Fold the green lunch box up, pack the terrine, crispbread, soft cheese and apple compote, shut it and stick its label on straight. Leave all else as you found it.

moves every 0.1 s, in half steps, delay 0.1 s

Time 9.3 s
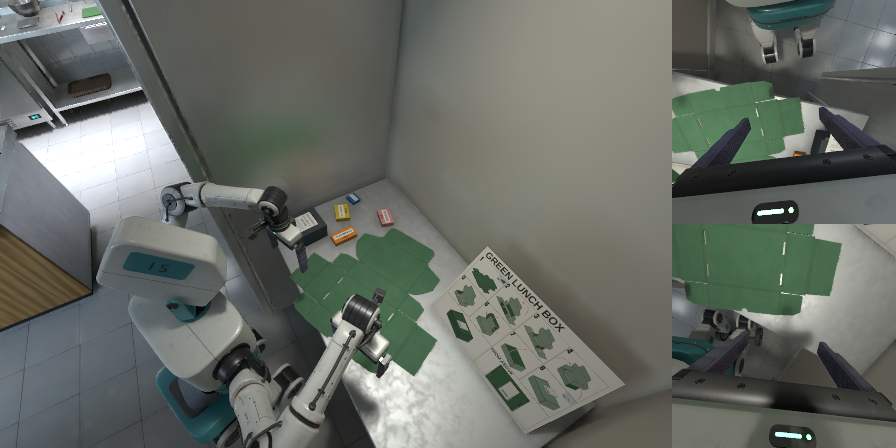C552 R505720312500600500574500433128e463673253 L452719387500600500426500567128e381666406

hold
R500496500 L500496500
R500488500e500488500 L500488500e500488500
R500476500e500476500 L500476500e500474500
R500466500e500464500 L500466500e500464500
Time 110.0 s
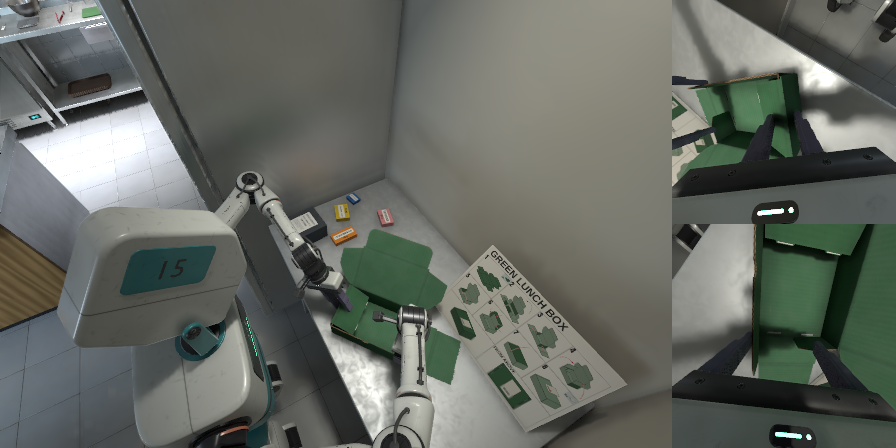C552 R542753330508599513546485587112e519661253 L496754359540590481419544539036e424682431

hold
hold
hold
R499504501499500501500 L500508500503500506497
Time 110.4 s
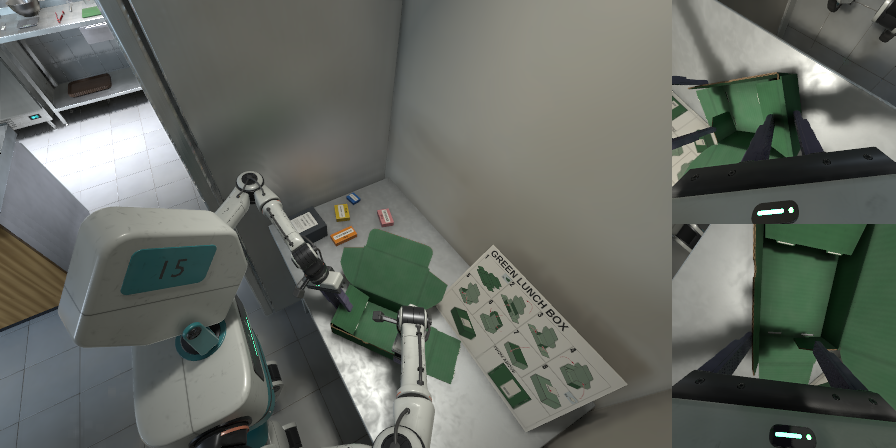C552 R542753330508599513546484587112e519661253 L496754359540590481419544539037e424681431

R497506500497500503500 L500514500505500512504
R497506500 L499518501505498514500
L499516501505498512510
L499512501504500507500
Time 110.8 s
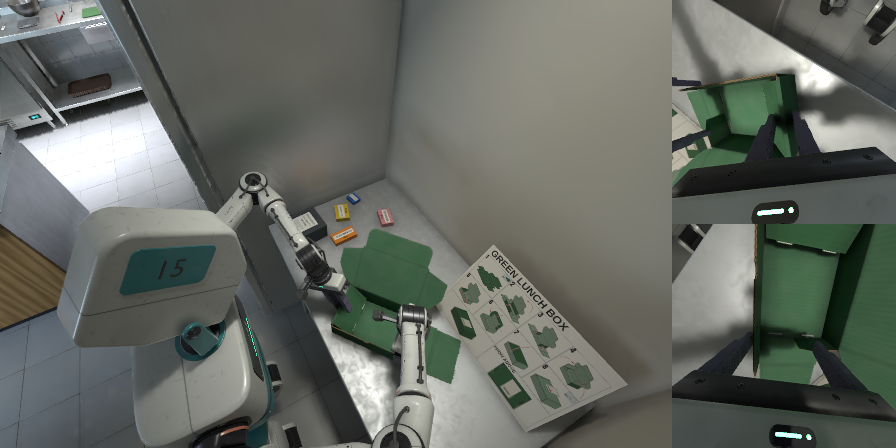C552 R541753331507599513546486588112e519661253 L495755359534593484416538539031e428681429

hold
L500506500500500500491
hold
hold
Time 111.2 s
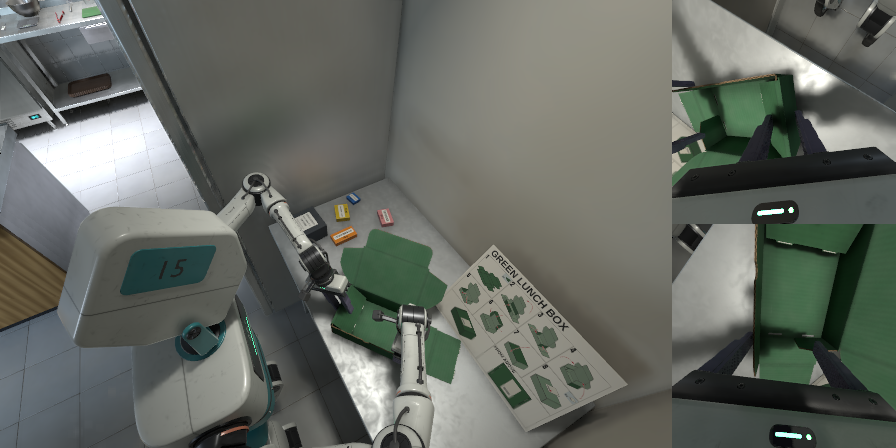C552 R541753331507599513546485588112e519661253 L495756359532594485415535540041e429681428

L499502501
hold
hold
hold
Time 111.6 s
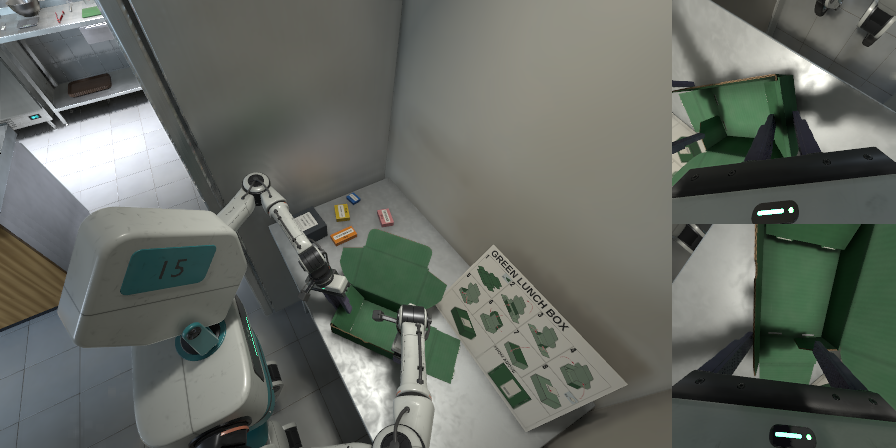C552 R541753331507599513546485588112e519661253 L495757359532594485415535540032e429681428

R499510499 L501508510498500521490
R499512499 L501512518494500538490
L506510519494502541500
R500512497 L507512516493504539508
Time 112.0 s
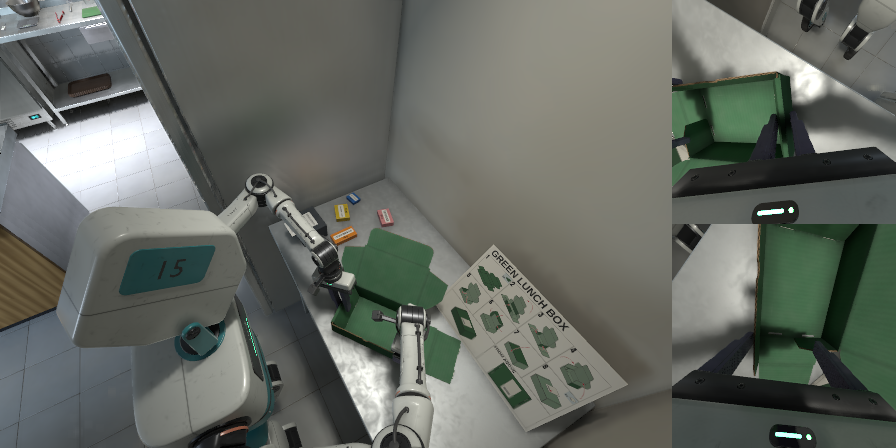C552 R541753331508599514546484587112e519661253 L495758362514598483410520540023e433680427

L511520512492504535500
L512530510492504527500
L510534507495502515500
L501532504498500504485
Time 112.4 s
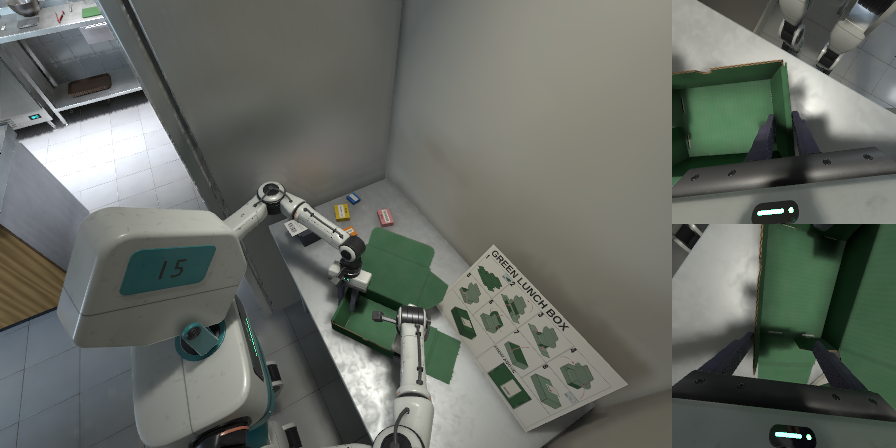C552 R541753331508599514546484587112e519661253 L497762364490597477409500542031e442684421

L494520505500500500500
L488508508500500500479
L490504507
L491504505
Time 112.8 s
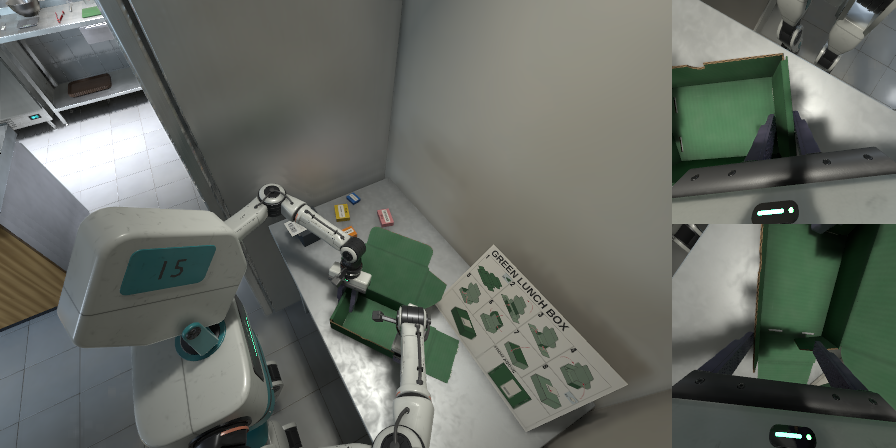C552 R541753331508599514546484587112e519662253 L496765365489596476410501543029e441686421

hold
hold
hold
hold
R499500499497500503506
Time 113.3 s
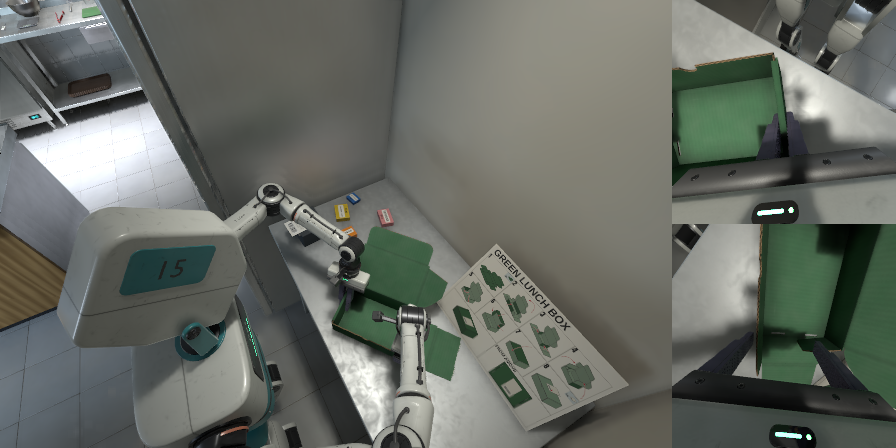C552 R541753331508599514546484587112e519662253 L495765365489596476410501543011e441686421

R503494503497498503515
R512494510497496503500
R519498515499494501500
R515508510500494500500
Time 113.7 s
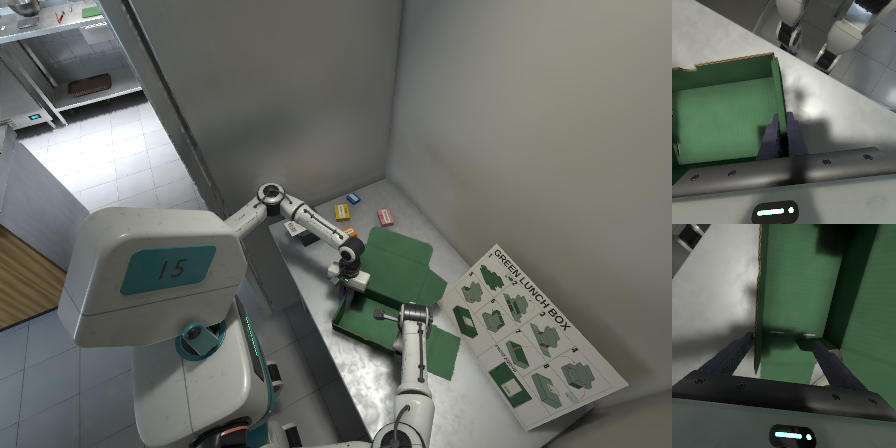C552 R542752332506599513545486588113e519662255 L495765365489596476410501543011e441686421

R507516504 L500504503503498500503
R501522499
R499526499497500503494 L500504503501500501500
R499524499 L503504506
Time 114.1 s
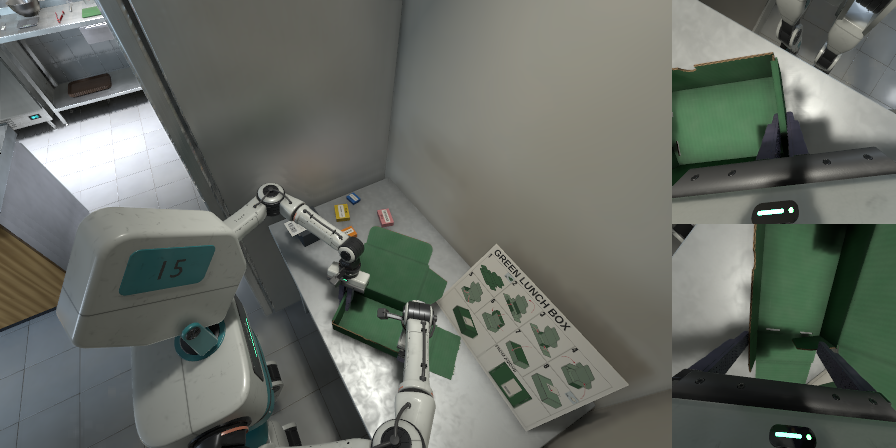C552 R545753334507599515542484589126e519664255 L495765365490597476409501542011e441686421

R499524501494500503488 L505502512
R500522503 L508500514e499494501
R499522501 L508500514e499494501
Le499494501
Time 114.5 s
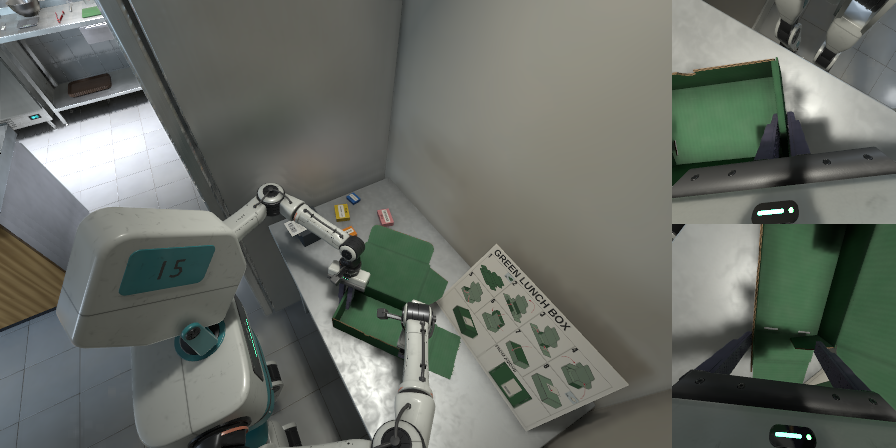C552 R545753335508598516542482589115e519664256 L496765367489597477409500542014e441686421

hold
L503502503500502500500
hold
L503502500500500500496
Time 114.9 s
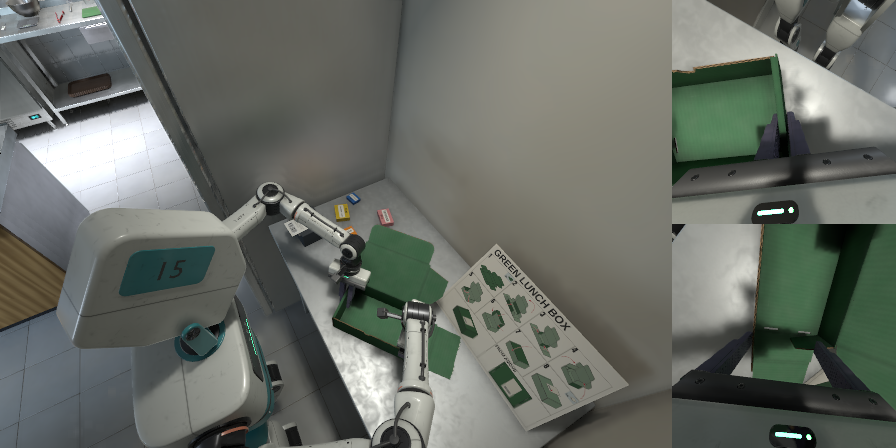C552 R545753335508598516542482589115e519665256 L496765368489597477410500543014e441685421

hold
hold
L501502501499500501497
hold
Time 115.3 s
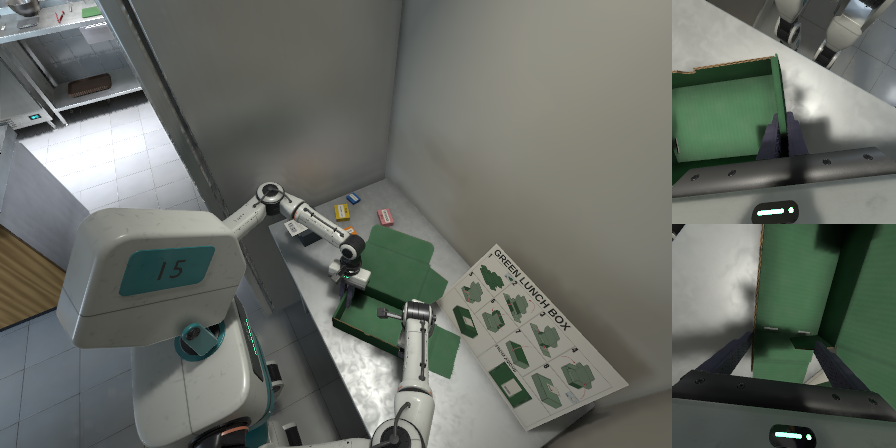C552 R545753335508598516542482589115e519665256 L496765368489597477410500543011e441685421

hold
L504502502500498500500
hold
hold
L504500502500498500504
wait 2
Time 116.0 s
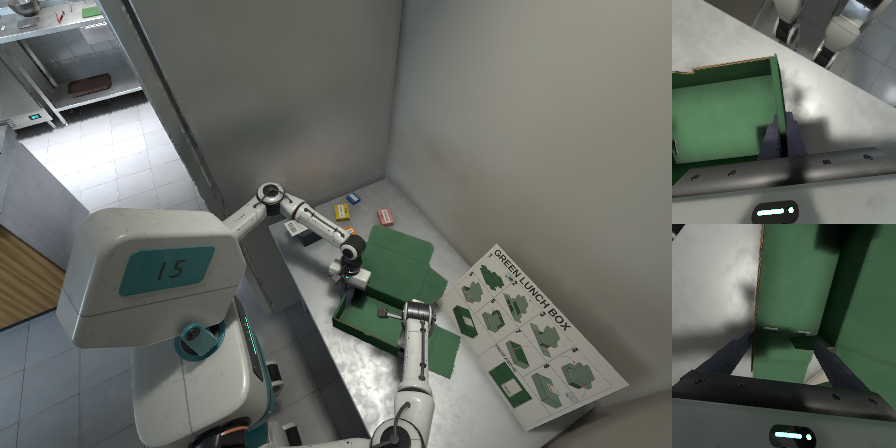C552 R545753335508598516542482589115e519665256 L496765368488597477410499543009e441685421

R503502500500500500500 L501502501500500500500
L501502501500500500497
hold
R499502501
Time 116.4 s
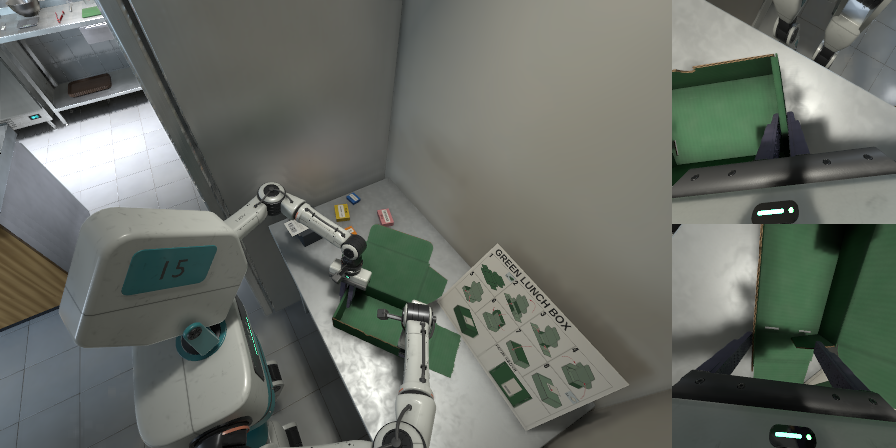C552 R546753335509598517542481589115e519665255 L496766368488597477410499543013e441685421

hold
R499504501499500501500
R496510498496500504500 L499502499
R493520496491500505500
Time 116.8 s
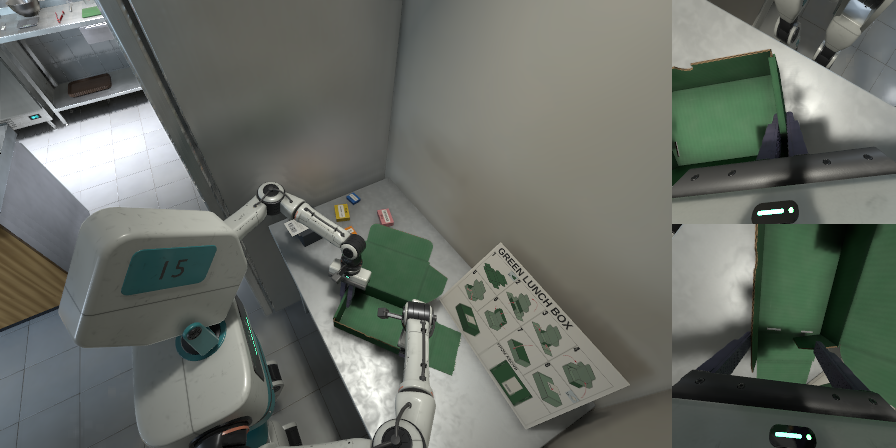C552 R546753335508598516542482589114e519665256 L496765368489597477410500543010e441685421

R493522493491500505500 L499502499
hold
hold
R496510493496500504500 L499502501500498503500
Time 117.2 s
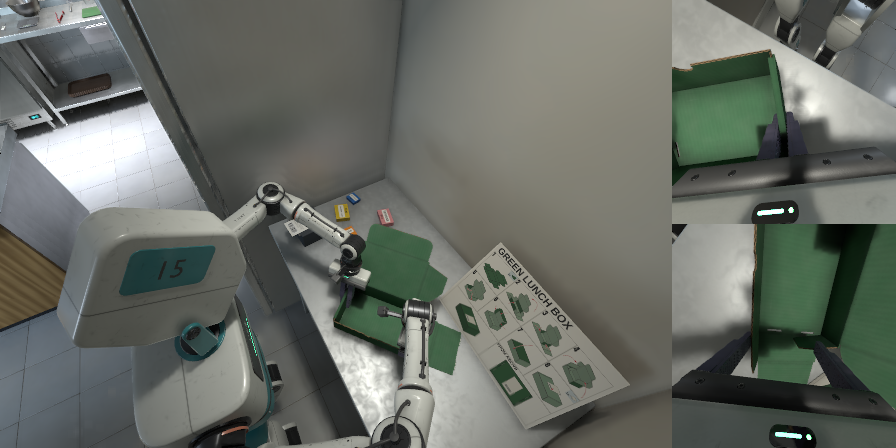C552 R545753335508599515543483589114e519665257 L496765368489597477410500543010e441685421

R496498493497500503500 L499502501500496503500
R495488486
R487480480496500501476
R467490479493498504500e496480493
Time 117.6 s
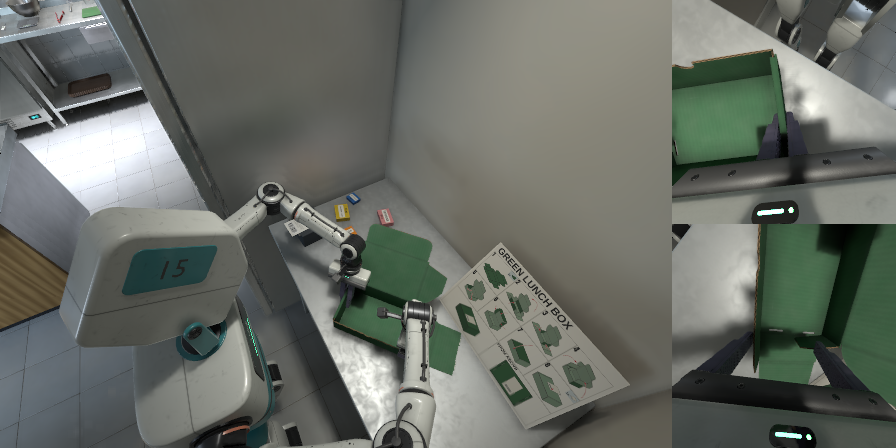C552 R544752334507599515543483589114e519664255 L496766368489597476409500541010e440685422

R444506481488494505460e496484504
R427520489488496505460e495488510
R419528496493498504460
R425528504494500503460
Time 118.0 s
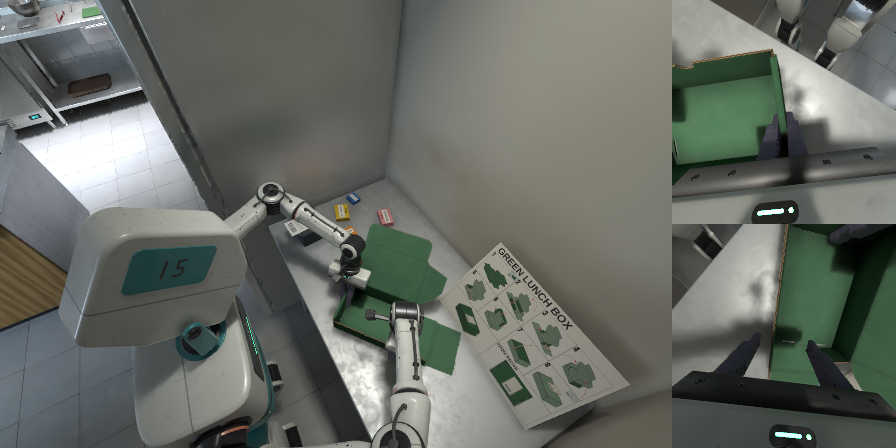C552 R533753330504600509541490591076e518661255 L496766368489597476409500541010e440685421

R436524510497500503460
R464516509499500501460
R489508502499500501460
R500502500497500503462
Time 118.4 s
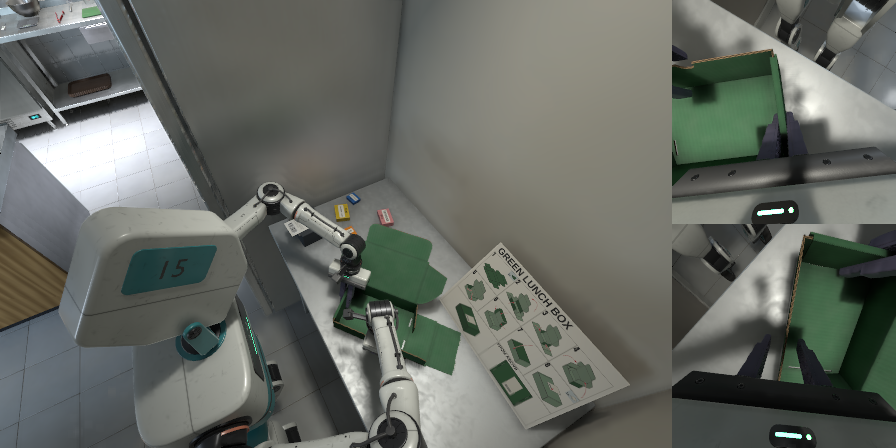C552 R520758332503600506541493591038e518661258 L496765368489597476409500541010e440685421

R501500501497500503500 L500502500500500500503
R501504504493500504500
R501508504488500505500 L499500501
R501506504488500505500
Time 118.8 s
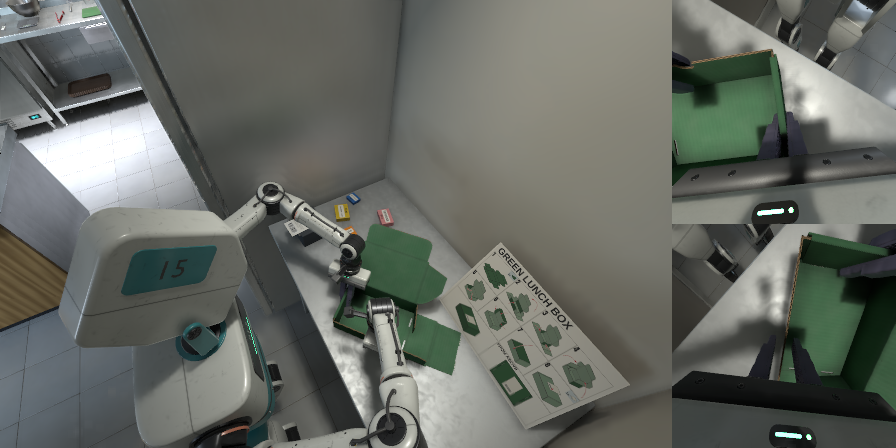C552 R520758332501600503541497591019e518662261 L496766368489597476409500541010e440685422

R501502499490500504500
R500502497
hold
R500504497
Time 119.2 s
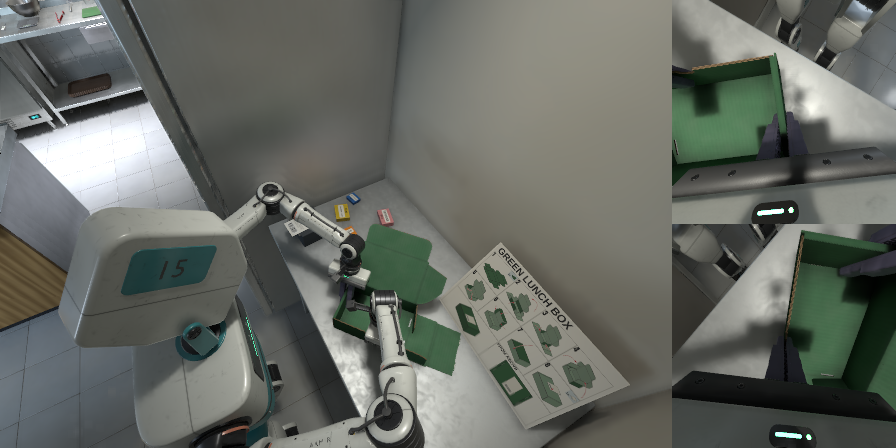C552 R520758333498600497541503591003e517663265 L496766368489597476409500541013e440685422

hold
L501500499500500500496
hold
hold
hold
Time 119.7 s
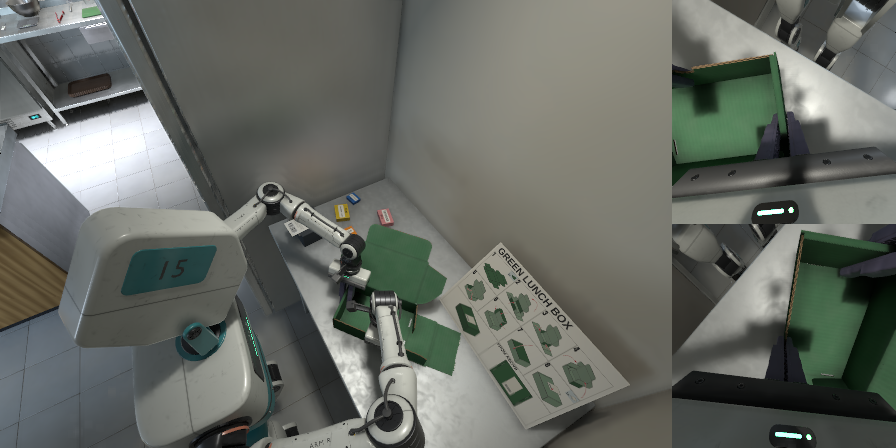C552 R520758333498600498541503591002e517663265 L496766368489597476409500541013e440685422

hold
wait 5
L497500500
L496498498
hold
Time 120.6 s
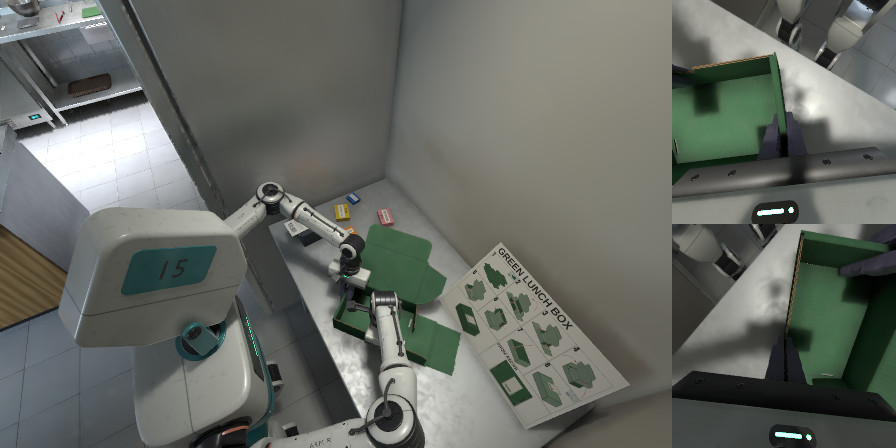C552 R520758333498600498541503591002e517663265 L496766368489597476409500541010e440685422

hold
hold
R500502497503500497520
R499500496509500495500e499484479
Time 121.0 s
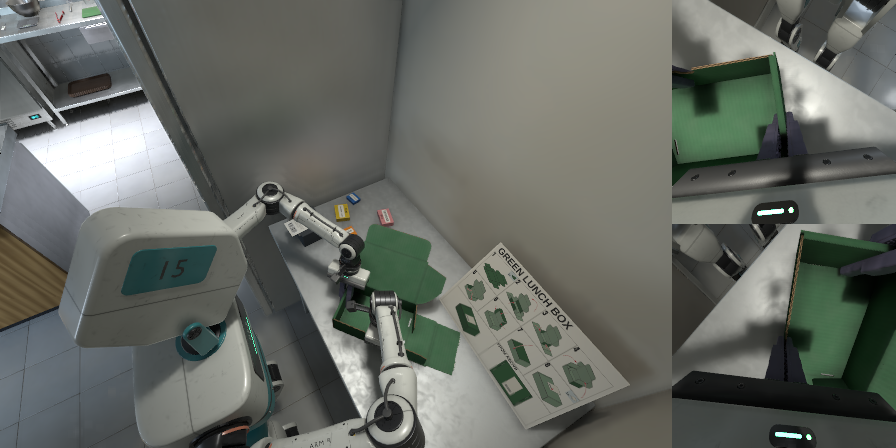C552 R520758333498600498541502591002e517663265 L495765368489597476409500541010e440685422

R499498496507500496500
R499490499
R499458501500500500500 L501500501
R493426507503502503492
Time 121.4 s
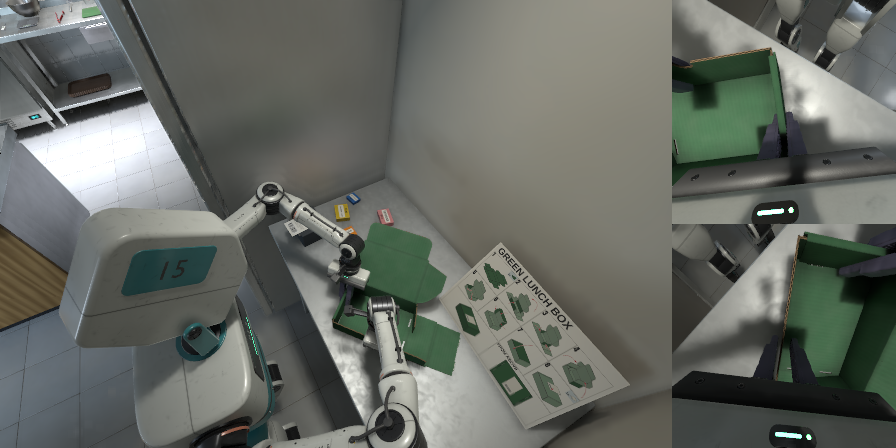C552 R520757332500600503541497591022e517661261 L495765368489597476409500541009e440685422

R472434520516510515500
R452460536530520527486e507506452
R442480546536524532500e510520449
R437486550537522534478e511532457
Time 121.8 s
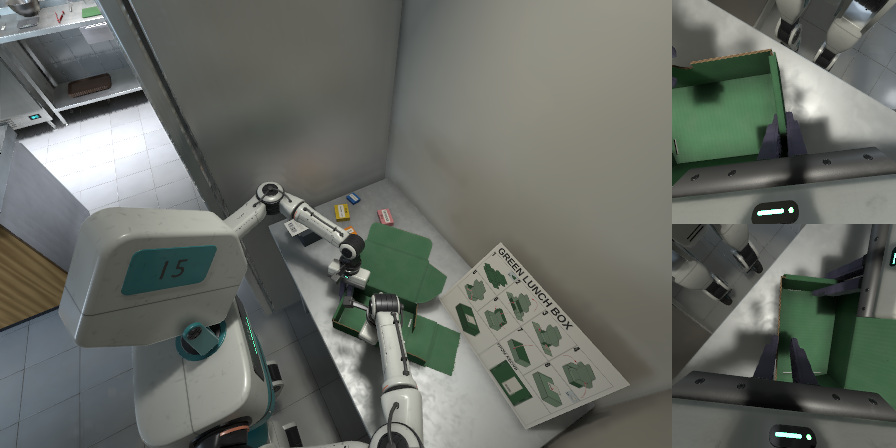C552 R512744338488597519551489585012e517658254 L496765368489597476409500541009e440685422

R429490555532518528500e509530475
R423496558525516521500e506522500
R426512553516510515500e504516519
R440528542511506509500e502514531
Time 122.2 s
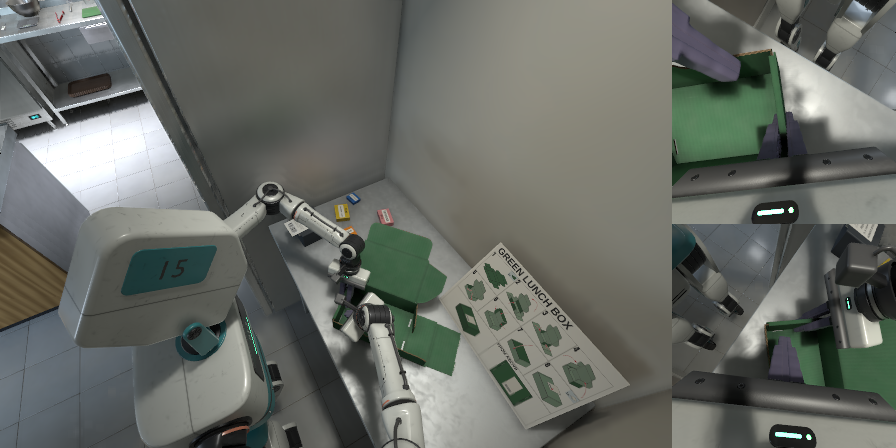C552 R496743350475587542564483575000e519664249 L496765368489597476409500541009e440685422

R467538523e502516526
R490542507e504520513
R499540499e504520507
R500550497e504522507
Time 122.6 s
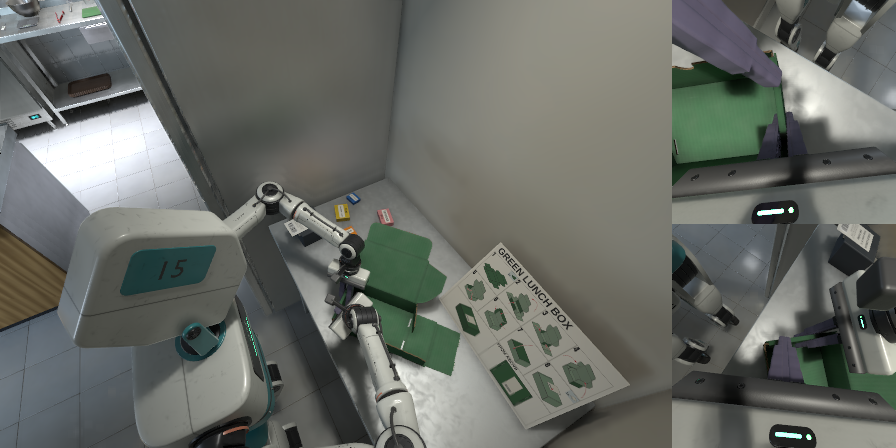C552 R490748355474585546566481572000e520667254 L495765368489597476409500541009e440685422

R497550497e502520511
Re501514516
hold
R495546494492498500500
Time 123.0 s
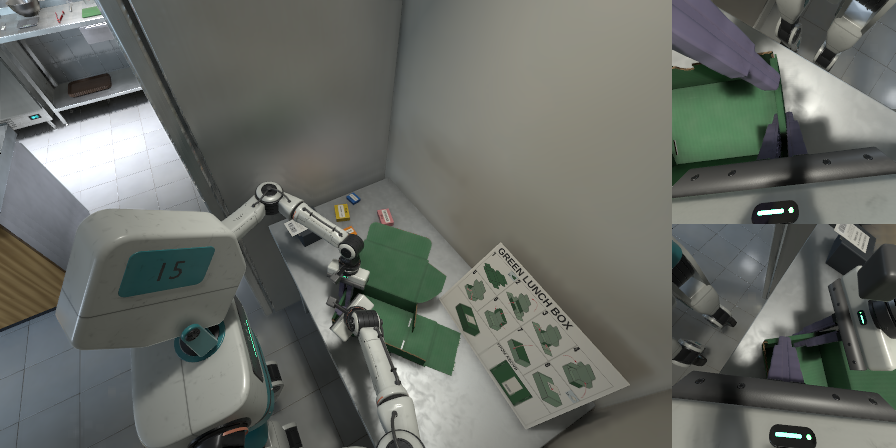C552 R491749355473583548567480572000e520668253 L495765368489597476409500541009e440685422

hold
hold
R510488488492498497500
R533440477492494494500e494466476 L503502500500500503514
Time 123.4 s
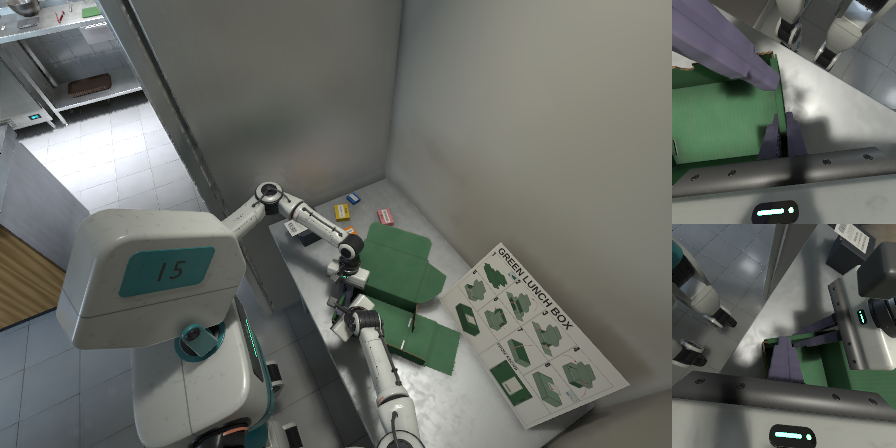C552 R491749354473584547566481572000e520669253 L495765368489597476409500541009e440685422

R562438464492490486500e493462469
R586474442487488480500e494476470 L499494501
R596502436484486477500e497488473 L503464509
R599506436484486477500e497490479 L508432517
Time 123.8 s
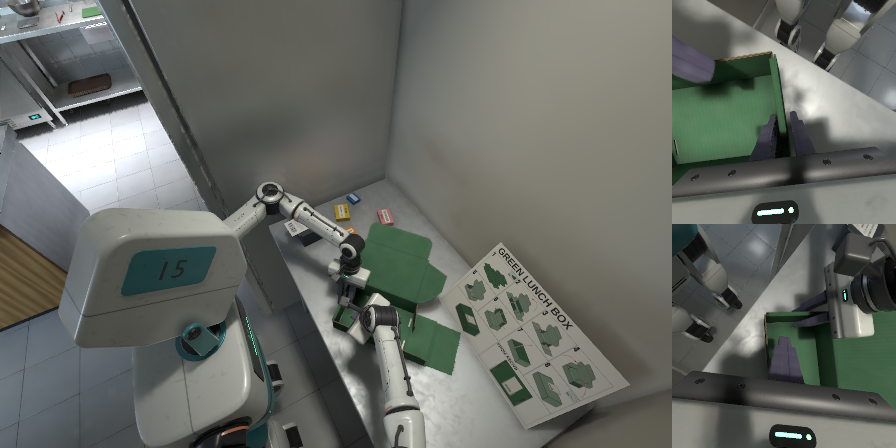C552 R506740345479590539558480579000e519663246 L495764368488596476409499541023e440685422

R597506434482486478500e496490484 L511416520
R597506434482486478500e496490487 L508420514500504500500
R597506437484486477500 L510442493504528496500
R590506441484488477500 L510468469506552492503
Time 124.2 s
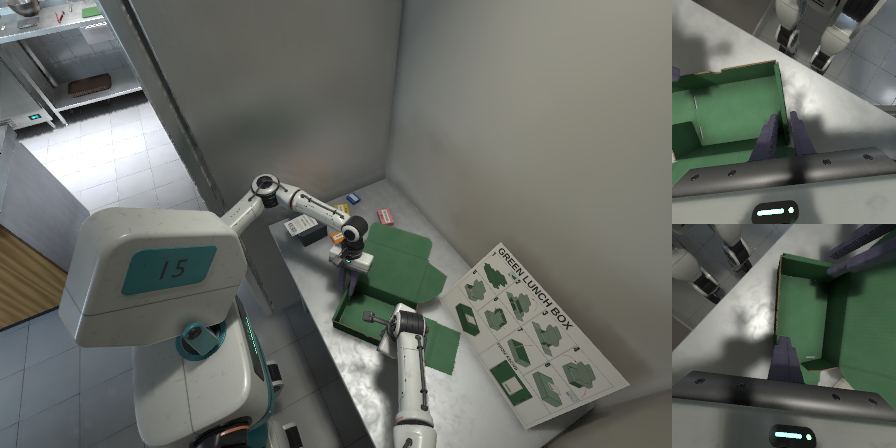C552 R528742330491596525546481587000e518661242 L498747372488597477410500545023e439678422

R555504462489492485500 L510484455507562490500
R519502488 L509492454507564490500
L509498454507564490500e538486462
L510500452507564490500
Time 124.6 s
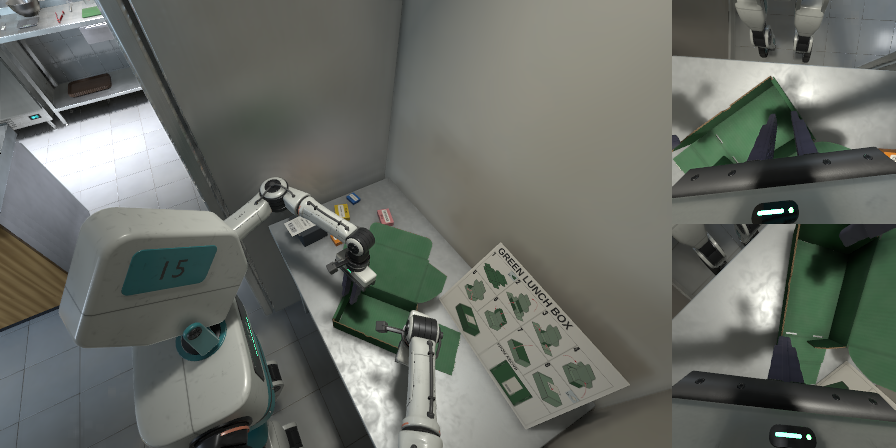C552 R538742324498598519540483590000e518661240 L500743362487599488441502581026e447675416

L512502451507564490500
L512502451507564490500
L512504451507562490503
L513504450506562489500
